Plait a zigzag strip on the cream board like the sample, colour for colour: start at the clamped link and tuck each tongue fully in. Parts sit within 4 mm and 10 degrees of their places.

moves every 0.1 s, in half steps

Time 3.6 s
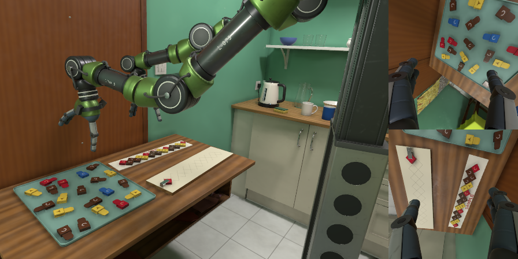C518 R450580528500600500409500542126t500425646i512574647m488574647e512493513 L404580456457588520580548463126t500575645i512426647m488426647e493531415

R510496497 L504498500
R510490497 L504492500
R510476497e500482500 L502478500e494476503
R510458497e498460500 L502460500e494458503
R510444497e500446500 L502446500e494442503
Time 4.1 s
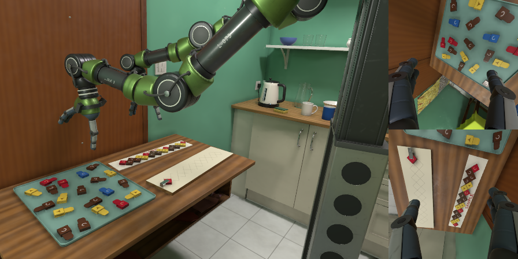C518 R449578528500600500409501542126t500425646i512574647m488574647e512491513 L404577456457588520580548463126t500575645i512426647m488426647e493529415

R512444497e502450500 L504446500e496438502
R512454497e504466500 L504458500e496450502
hold
R510488499
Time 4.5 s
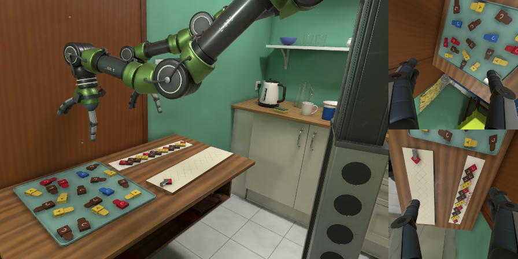C518 R450570528500600500409500542126t500425646i512574647m488574647e512483513 L405570456457588520580548463126t500575645i512426647m488426647e493521415

hold
hold
hold
L504496498
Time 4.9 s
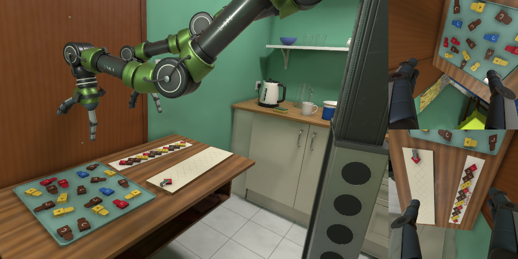C518 R450570528500600500409500542126t500425646i512574647m488574647e512484513 L404570456457588520580548463126t500575645i512426647m488426647e493521415

Lt500497500i500503500m500503500
R500498500503500506500e506516499 L500502480500498502500t500489500i500511500m500511500
R486504503503500514500e516536496 L494510456498498504500t500488500i500512500m500512500
R471510507507502525500e531574493 L492524420496496504500t500489500i500511500m500511500
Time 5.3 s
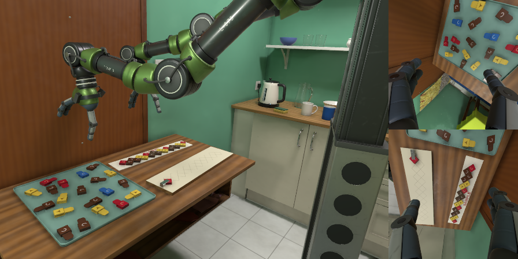C518 R448571528498600501409498542126t500425646i512574647m488574647e513486513 L404570454456588520580548464114t500566646i512435647m488435647e494522414

R459512510510502535500 L495532390496494504500t500489500i500511500m500511500
R463512510512504541500 L500540363494492503500t500489500i500511500m500511500
R475510507512504543500 L508546346492490501500t500489500i500511500m500511500
R492506501510504539500 L517550337490490499500t500489500i500511500m500511500
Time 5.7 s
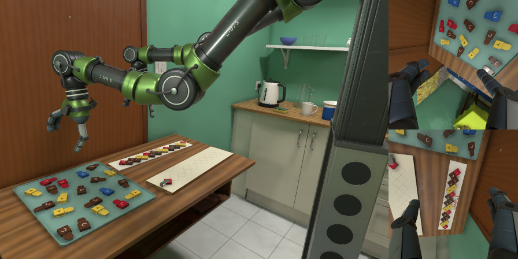C518 R441573530478597507413477543126t500425646i512574647m488574647e521503510 L403577434454587516580549465089t500554646i512448647m488448647e497528405

R510504497510504537500 L525550337490490499500t500489500i500511500m500511500
R525500493508506535500 L534550338490490499500t500489500i500511500m500511500
R539500488508508537500 L540552341490490497500t500489500i500511500m500511500
R551496485506508540500 L550552344489490495500t500489500i500511500m500511500
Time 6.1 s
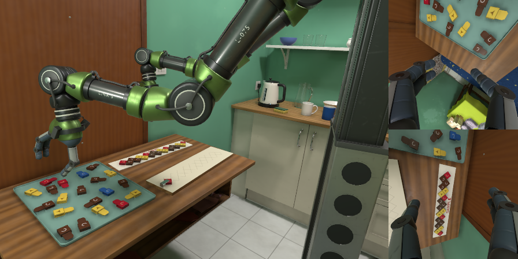C518 R443574529459590512421458544126t500425646i512574647m488574647e536521506 L407585407454588508583546467064t500541646i512460647m488460647e504534395

R562494482506510540500 L559554347489490493500t500495499i500504499m500504499
R578490478506510540500 L569554352491490493500t500498500i500502500m500502500
R594488472504512540500 L578554355491490491500t500496499i500503499m500503499
R613488466502512538500 L586554362491492489500t500487498i500510499m500510499
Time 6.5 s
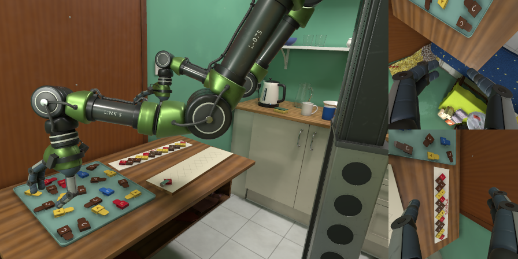C518 R454573526440578518435440546126t500425646i512574647m488574647e557536500 L418595382458591502586541470053t500535646i512466646m488466646e513538388

R629488461500514534500 L595554368491492489500t500498500i500501500m500501500
R642490457499514530500 L604554375493492487500i500500501m500500501
R652492454496514524500 L612556380492490485500t500505501
R660498451494514519500 L619554387494490483500
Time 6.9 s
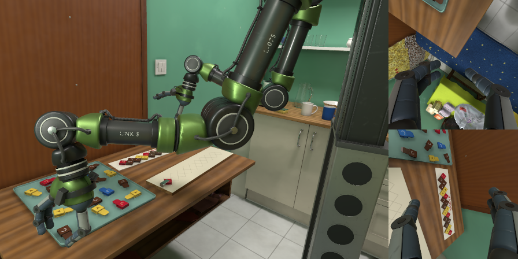C518 R476571519429567523451430551126t500425646i512574647m488574647e586546492 L434604360464593496590533472047t500532645i512468647m488468647e523542383

R664504451491514513500 L624556397496490482500
R666510451491514507500 L631556404498492480500
R666514451490512503500 L638556413498492480500
R666520449490512497500 L645554423500492478500
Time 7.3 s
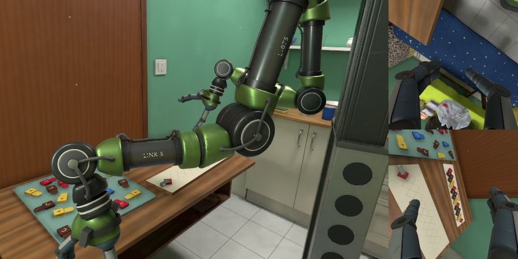C518 R499572512427564525458429557126t500425646i512574647m488574647e616544483 L452612345473596494594525476047t500532645i512468647m488468647e532544381

R666524449487512491500 L650554434502490478500
R666528451487512487500 L653554446504490476500
R664530451486512483500 L656554456505492475500
R664532451486512481500 L648548469508492477500
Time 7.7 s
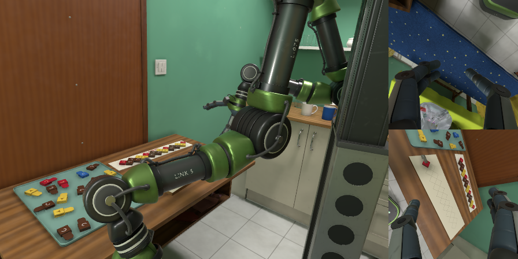C518 R526576504432569526460435565126t500425646i512574647m488574647e642534475 L477622334486599495597513481047t500532645i512468647m488468647e542546383

R662532451488512477500 L635542480508494479500
R650530456488510477500 L605532489506494483500
R633526460490510479500 L578524496505496487500
R603520469490508483500 L546514499503496492500
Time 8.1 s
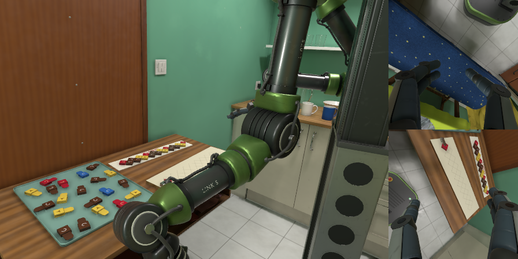C518 R555582495444579524457447573126t500425646i512574647m488574647e661519470 L500629331498600499599502485047t500532645i512468647m488468647e547546385

R576514478493506487500
R545508487
hold
R506502499500500498500 L500500500
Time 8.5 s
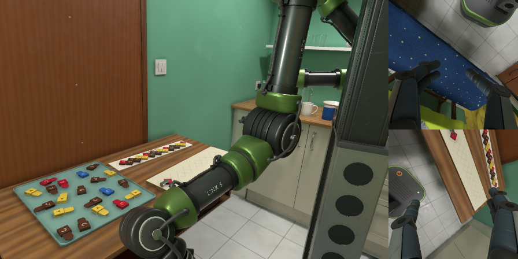C518 R565583492449583523456451575126t500425646i512574647m488574647e667512467 L502630331500600500599500486047t500532645i512468647m488468647e548546385

hold
hold
hold
R502500500 B501501498
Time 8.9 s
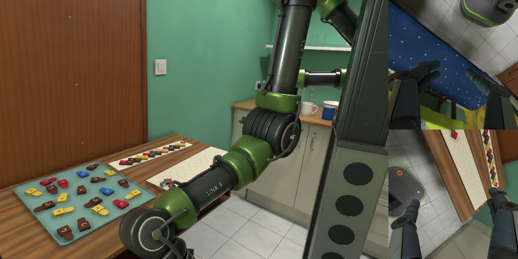C518 R565584492449583523455452575126t500425646i512574647m488574647e667513467 L502630331500600500599500486047t500532645i512468647m488468647e548546385

B503503492
B507507481
B512512469
B517517458
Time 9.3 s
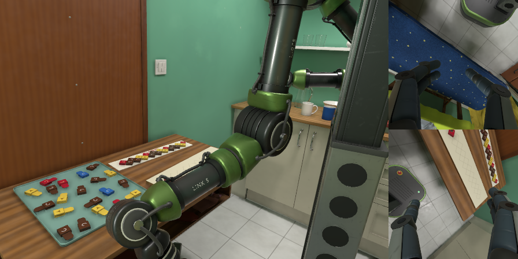C518 R566584492450583526460451578126t500425646i512574647m488574647e665512463 L492629335499600500598501480047t500532645i512468647m488468647e542546386

B522521449
B526524440
B529526432
B531528425
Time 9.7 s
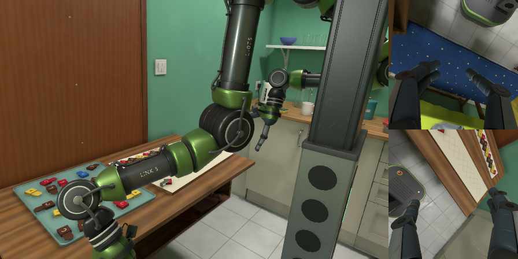C518 R562583491456583535475451584126t500425646i512574647m488574647e656512446 L462630350500600500593500463047t500532645i512468647m488468647e522546391

B533529421
B534531418
B535531417
B535531417
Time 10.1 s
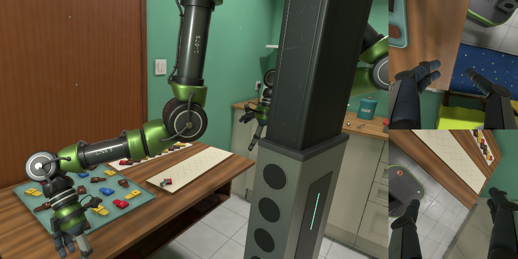C518 R559583492466583544495451587126t500425646i512574647m488574647e640512426 L429630378500600500581500442047t500532645i512468647m488468647e497546404

B534530419
B532529423
B529527429
B526524436
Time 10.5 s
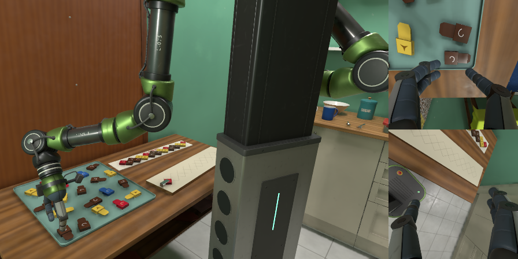C518 R556584493476583550514451586126t500425646i512574647m488574647e621512411 L404630410500600500567500426047t500532645i512468647m488468647e476546421

B523521444
B519518453
B514514464
B509510476
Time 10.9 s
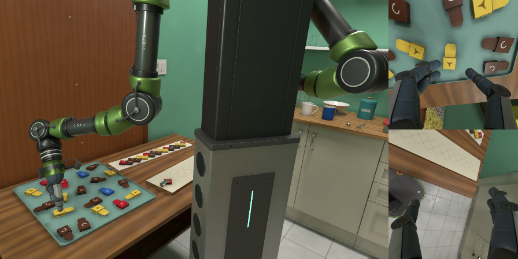C518 R554584495483583553525452584126t500425646i512574647m488574647e607512404 L394630431500600500557500418047t500532645i512468647m488468647e466546434

B505505488
hold
hold
hold
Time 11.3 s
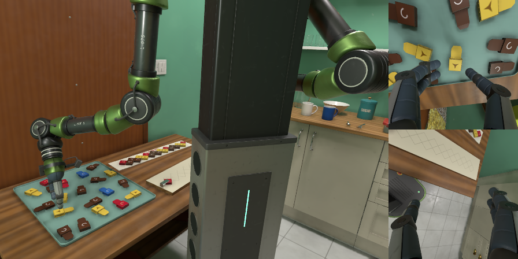C518 R555584494483583553526452584126t500425646i512574647m488574647e605512403 L393630433500600500556500417047t500532645i512468647m488468647e464546436

hold
hold
R498500502
hold
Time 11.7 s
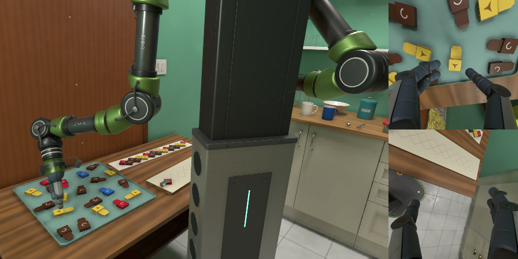C518 R555584495483583553526452584126t500425646i512574647m488574647e605512403 L393630433500600500556500417047t500532645i512468647m488468647e464546436

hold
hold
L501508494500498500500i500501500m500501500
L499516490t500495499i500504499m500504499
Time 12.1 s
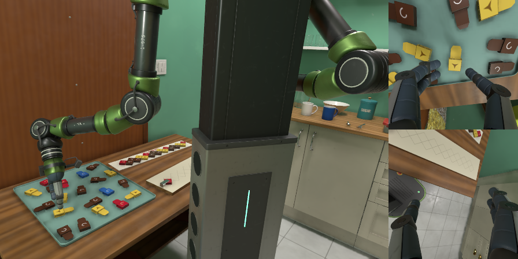C518 R555584495483583553526452584126t500425646i512574647m488574647e605512403 L393630432500600500557500418047t500532645i512468647m488468647e464546436

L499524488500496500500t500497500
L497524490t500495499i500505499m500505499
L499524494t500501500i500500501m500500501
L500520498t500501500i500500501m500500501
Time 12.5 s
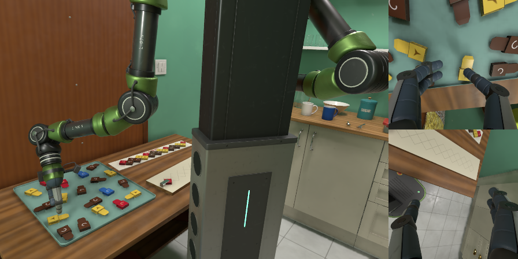C518 R555584495483583553526452584126t500425646i512574647m488574647e605512403 L392635431500600500558500418040t500529645i512472647m488472647e462546436

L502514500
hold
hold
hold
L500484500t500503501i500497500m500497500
